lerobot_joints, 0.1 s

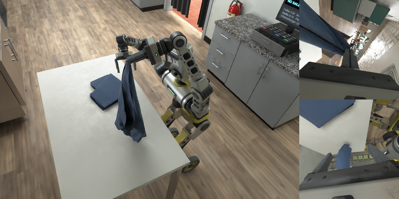R joints 153 80 -113 109 -38 92 -46, 318 -263 1046, 12 63 -77, -99 5 -11, 110. L joints 160 17 -99 38 -68 80 -66, 459 151 1433, 90 -25 -35, 38 8 92, 2. Torso joints 231. Base. Camera 733 817 1937, -34 -61 -72, -89 46 3
{"right_j1.pos": 152.7, "right_j2.pos": 80.3, "right_j3.pos": -112.7, "right_j4.pos": 109.2, "right_j5.pos": -38.3, "right_j6.pos": 92.5, "right_j7.pos": -46.3, "right_grip.pos": 100, "left_j1.pos": 160.0, "left_j2.pos": 16.7, "left_j3.pos": -99.4, "left_j4.pos": 38.3, "left_j5.pos": -68.4, "left_j6.pos": 80.1, "left_j7.pos": -65.9, "left_grip.pos": 2, "t1.pos": 231.3, "forward.pos": 0.0, "left.pos": 0.0, "turn_left.pos": 0.0}

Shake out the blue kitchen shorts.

{"right_j1.pos": 152.7, "right_j2.pos": 80.3, "right_j3.pos": -112.7, "right_j4.pos": 109.2, "right_j5.pos": -38.3, "right_j6.pos": 92.5, "right_j7.pos": -46.3, "right_grip.pos": 100, "left_j1.pos": 160.1, "left_j2.pos": 16.8, "left_j3.pos": -99.4, "left_j4.pos": 38.5, "left_j5.pos": -68.5, "left_j6.pos": 79.9, "left_j7.pos": -65.6, "left_grip.pos": 0, "t1.pos": 231.4, "forward.pos": -0.1, "left.pos": 0.0, "turn_left.pos": 0.0}
